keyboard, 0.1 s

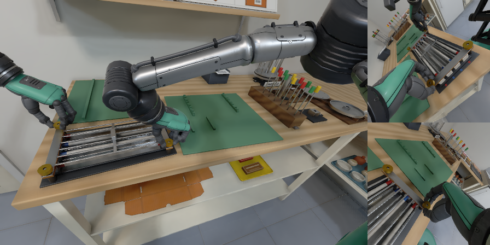R -9 313 299, 0 100 2, 83 -1 56, 16, tips 14 30 124, 24 60 125, 6 60 124, -10 42 56, -22 42 51. L -325 314 335, 0 100 1, -99 1 -14, 16, tips 16 -29 124, 23 -58 125, 6 -60 125, -10 -42 56, -22 -42 51. Base. Head -22 25. Camera 1186, 6 63 77, 99 -10 0

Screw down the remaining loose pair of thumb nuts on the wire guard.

R> e4 x15 thumb 0 -3 2 index 1 3 1 middle 0 2 1 L> e4 x15 thumb 0 4 1 index 0 -2 1 middle 0 -2 1
